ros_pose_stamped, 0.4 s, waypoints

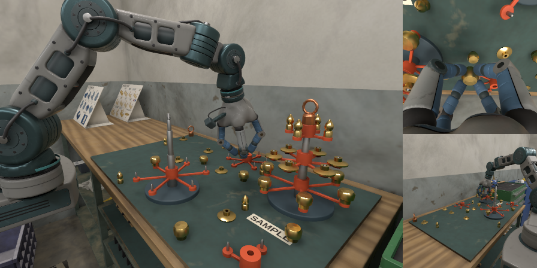R 562 -343 125, 30 1 -95, 65 73 22, 26, tips 0 -22 157, 22 0 157, 0 23 157, -23 0 156. Base. Camera 87 -739 339, 61 75 -26, 78 -63 -1
pose: {position: {x: 0.5621, y: -0.3431, z: 0.1253}, orientation: {x: 0.361, y: 0.920, z: 0.063, w: 0.140}}
gripper: {position: 0.0258}
thumb: {thumb_x: 0.0000, thumb_y: -0.0216, thumb_z: 0.1569}
index: {index_x: 0.0223, index_y: 0.0000, index_z: 0.1567}
middle: {middle_x: 0.0000, middle_y: 0.0232, middle_z: 0.1568}
ring: {ring_x: -0.0226, ring_y: 0.0000, ring_z: 0.1565}
base: {forward: 0.0000, left: 0.0000, turn_left: 0.000}

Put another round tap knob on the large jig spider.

pose: {position: {x: 0.4348, y: -0.3405, z: 0.1244}, orientation: {x: 0.363, y: 0.922, z: 0.056, w: 0.125}}
gripper: {position: 0.0115}
thumb: {thumb_x: 0.0000, thumb_y: -0.0087, thumb_z: 0.1509}
index: {index_x: 0.0036, index_y: 0.0000, index_z: 0.1476}
middle: {middle_x: 0.0000, middle_y: 0.0035, middle_z: 0.1470}
ring: {ring_x: -0.0038, ring_y: 0.0000, ring_z: 0.1475}
